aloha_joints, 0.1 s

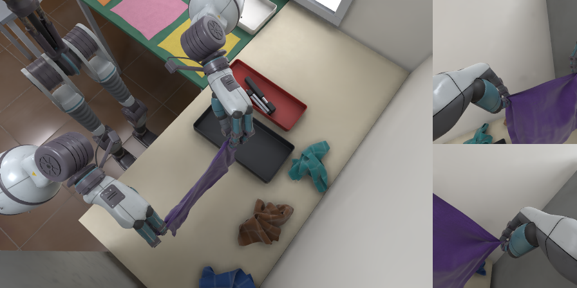R joints 27 38 -25 131 0 -75 42, 647 -214 340, 52 -9 -85, 85 0 53, 0, tips 21 54 151, 31 69 154, 5 66 153. L joints 46 48 -50 127 17 -55 69, 647 70 345, 41 -39 -82, -88 7 -47, 0, tips 21 -51 152, 30 -67 154, 6 -62 154. Torso joints 569. Base. Camera 784 -165 1047, -21 27 -94, 78 63 0
[0.810, 0.846, -0.870, 2.213, 0.292, -0.963, 1.205, 0.00, 0.021, -0.051, 0.152, 0.030, -0.067, 0.154, 0.006, -0.062, 0.154, 0.472, 0.670, -0.440, 2.284, 0.003, -1.315, 0.727, 0.00, 0.021, 0.054, 0.151, 0.031, 0.069, 0.154, 0.005, 0.066, 0.153, 0.569, 0.000, 0.000, 0.000]

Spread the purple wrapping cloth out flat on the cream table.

[0.805, 0.845, -0.871, 2.205, 0.288, -0.954, 1.203, 0.00, 0.023, -0.065, 0.147, 0.029, -0.056, 0.150, 0.007, -0.058, 0.152, 0.469, 0.668, -0.442, 2.276, -0.003, -1.306, 0.728, 0.00, 0.023, 0.063, 0.147, 0.029, 0.060, 0.151, 0.006, 0.065, 0.152, 0.569, 0.000, 0.000, 0.000]
